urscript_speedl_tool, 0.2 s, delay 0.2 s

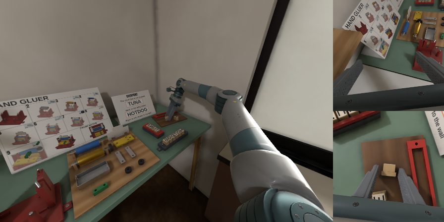R 12 404 750, -37 92 -10, -26 0 97, 48. L -634 111 120, 23 67 70, 93 7 -37, 128. Base. Head -38 25. Camera 435, 0 43 90, 100 0 0

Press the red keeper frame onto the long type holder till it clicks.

speedl(in_tool([0.010, -0.001, -0.030, 0.00, 0.00, 0.00]), a=5) # right
rq_move(160) # right
speedl(in_tool([0.000, 0.000, 0.000, 0.00, 0.00, 0.00]), a=5) # left
rq_move(0) # left
set_base([0.000, 0.000, 0.00])
set_head([0.00, 0.00])
